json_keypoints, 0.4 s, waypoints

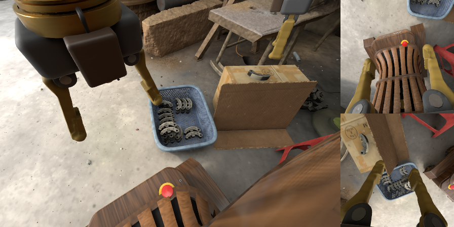R 309 -494 455, -15 -12 -98, -47 88 -4, 53. L 294 -50 493, 0 0 -100, 0 -100 0, 100. Camera 145 -40 660, 50 -33 -80, -54 -84 1
{"right": {"points": [326.2, -479.7, 572.9, 325.9, -525.8, 456.3, 291.7, -461.7, 453.8]}, "left": {"points": [294.0, -49.7, 612.5, 293.7, -109.9, 492.6, 293.8, 10.1, 492.4]}}

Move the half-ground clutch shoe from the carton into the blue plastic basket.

{"right": {"points": [398.8, -587.8, 460.1, 403.6, -642.0, 347.1, 344.7, -599.5, 347.6]}, "left": {"points": [294.0, -49.9, 612.4, 293.8, -109.9, 492.4, 293.9, 10.1, 492.3]}}
